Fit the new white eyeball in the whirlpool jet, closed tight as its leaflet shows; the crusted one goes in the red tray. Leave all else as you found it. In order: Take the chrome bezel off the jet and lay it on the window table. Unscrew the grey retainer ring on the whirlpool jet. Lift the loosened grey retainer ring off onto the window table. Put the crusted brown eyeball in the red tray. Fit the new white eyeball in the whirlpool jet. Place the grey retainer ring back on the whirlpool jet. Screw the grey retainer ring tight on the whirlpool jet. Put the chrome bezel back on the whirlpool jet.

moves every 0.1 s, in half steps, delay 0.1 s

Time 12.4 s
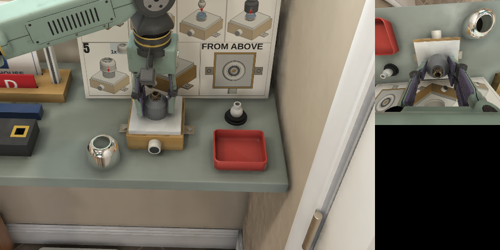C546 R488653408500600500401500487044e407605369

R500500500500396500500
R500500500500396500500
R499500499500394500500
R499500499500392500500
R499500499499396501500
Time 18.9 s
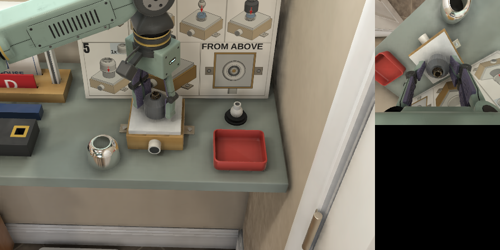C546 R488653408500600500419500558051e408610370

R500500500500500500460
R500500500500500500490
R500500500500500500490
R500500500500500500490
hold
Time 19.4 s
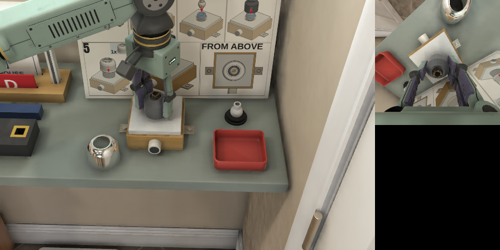C546 R488653408500600500419500558045e408610370

R500500500500498500500
R500500500500478500500
R500500500500450500500
R500500500500424500500
R500500500500404500500
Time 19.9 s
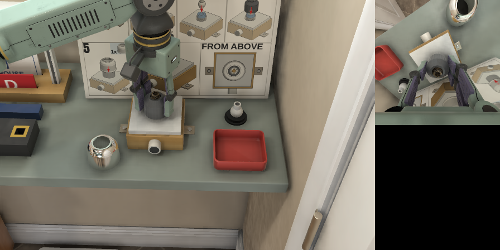C546 R488653408500600500410500543044e408610370

R500500500500396500500
R500500500500396500500
R500500500500394500500
R500500500500392500500
R500500500500396500500
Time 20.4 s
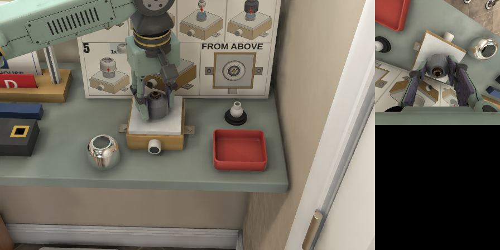C546 R488653408500600500414500449044e407607370

R500500500500392500500
R500500500500394500500
R500500500500394500500
R500500500500394500500e502476493
R500500500500394500500
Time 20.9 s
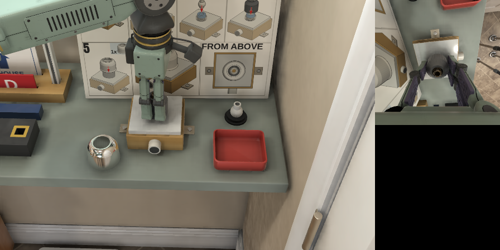C546 R488653408500600500508500400044e407601368

R500500500500396500500
R500500500500394500500
R500500500500396500500
R500500500500396500500
R500500500500394500500e500492497
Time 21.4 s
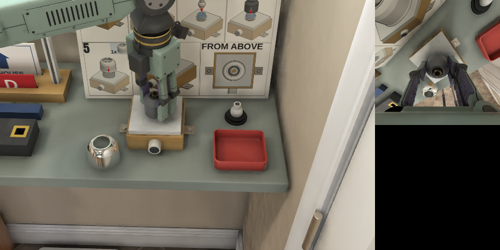C546 R488653408500600500583500444044e408597367

R500500500500394500500e499506501
R500500500500394500500
R500500500500396500500e499496499
R500500500500394500500e497506503
R500500500500396500500
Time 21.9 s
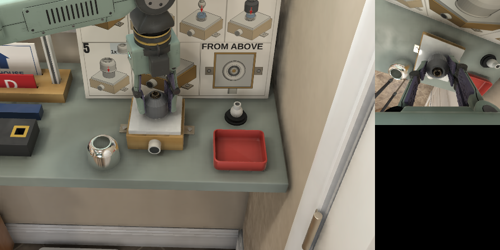C546 R488652408500600500591500541044e408596366

R500500500500394500500
R501500499500394500500e499504501
R500500500500406500500
R500500500500424500500
R500500500500454500500
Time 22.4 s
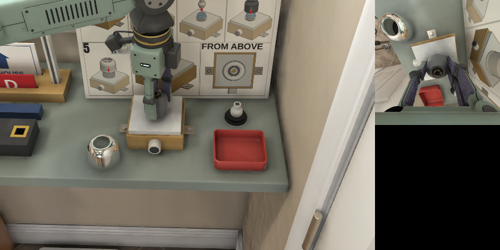C546 R488652408500600500518500598044e408596366

hold
hold
R500500500500500500515
R500500500500500500511
hold
